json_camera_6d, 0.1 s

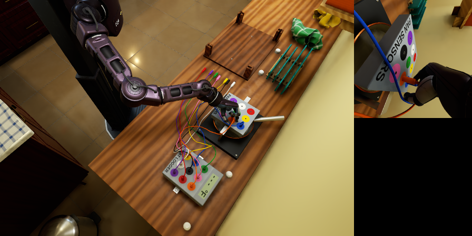R 235 13 873, 30 92 24, 93 -34 14, 12, tips 13 22 104, 13 57 105, 5 36 61, -8 34 55, -18 33 50. Base. Camera 942, -2 -46 -89
{"arm": {"position": [0.235, 0.013, 0.873], "rotation": [-0.213, -0.178, 0.961, 0.931, -0.337, 0.144], "gripper": 0.012, "thumb": [0.013, 0.022, 0.104], "index": [0.013, 0.057, 0.105], "middle": [0.005, 0.036, 0.061], "ring": [-0.008, 0.034, 0.055], "little": [-0.018, 0.033, 0.050]}, "base": [0.000, 0.000, 0.000]}

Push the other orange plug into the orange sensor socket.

{"arm": {"position": [0.235, 0.015, 0.874], "rotation": [-0.227, -0.172, 0.959, 0.931, -0.329, 0.161], "gripper": 0.013, "thumb": [0.013, 0.021, 0.104], "index": [0.012, 0.057, 0.105], "middle": [0.005, 0.036, 0.065], "ring": [-0.008, 0.034, 0.055], "little": [-0.017, 0.033, 0.050]}, "base": [0.000, 0.000, 0.000]}
